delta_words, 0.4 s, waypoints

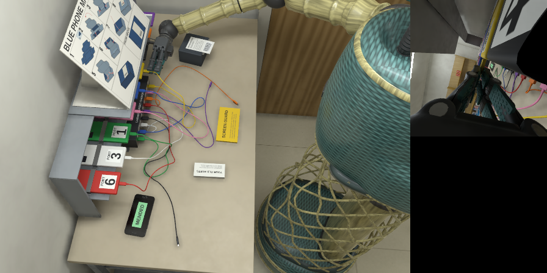R -207 1230 1079, -20 -1 -98, 0 100 -1, 6. Base. Camera 1396, 0 85 52, 100 0 0

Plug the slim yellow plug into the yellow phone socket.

R left 8 away 1 cw 1 close 6 B500500500
